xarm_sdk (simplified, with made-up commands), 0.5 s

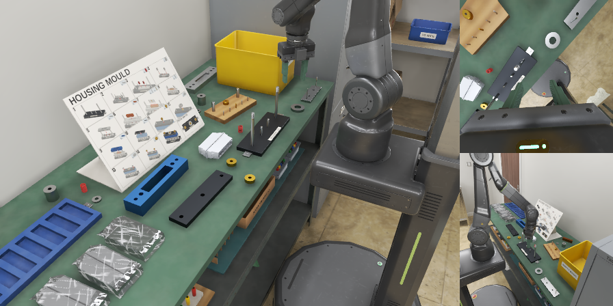R 334 -161 180, 0 0 -100, -73 -69 0, 54. Base. Camera -60 1014 761, 39 -71 -59, -88 -47 -2
arm.set_servo_cartesian([334.3, -161.1, 179.8, 180.0, 0.3, -46.6])
arm.set_gripper_position(415)
base.move(0.0, 0.0, 0.0)

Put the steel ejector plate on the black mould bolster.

arm.set_servo_cartesian([335.6, -246.9, 129.0, 180.0, 0.2, -61.7])
base.move(0.1, 0.1, 0.0)
